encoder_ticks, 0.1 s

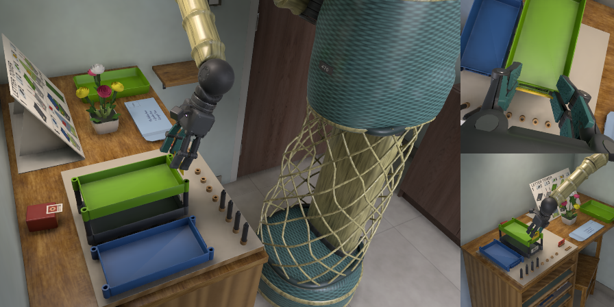R joints 114 16 60 106 78 62 97, 761 75 183, 45 -3 -89, -7 -100 -1, 59. Torso joints 774. Base. Camera 1110 805 838, -46 -64 -62, -85 52 8
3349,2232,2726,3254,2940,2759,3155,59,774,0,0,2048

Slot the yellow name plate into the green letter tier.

3348,2233,2725,3251,2939,2758,3152,51,774,0,0,2048
